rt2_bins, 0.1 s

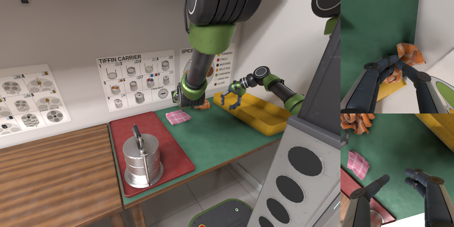R 410 -161 132, 27 22 -94, -66 -67 -34, 32, tips 0 -25 145, 12 24 147, -12 24 147. L 705 -83 38, 25 -63 -74, 83 -25 49, 0, tips 0 6 147, 12 -6 148, -12 -6 148. Base. Camera -228 466 570, 80 -33 -50, -40 -92 -4

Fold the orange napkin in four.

0 128 128 128 128 128 128 190 128 128 128 128 128 128 128 128 128 128 128 128 128 128 128 254 128 126 127 128 130 127 128 130 127 128 128 128
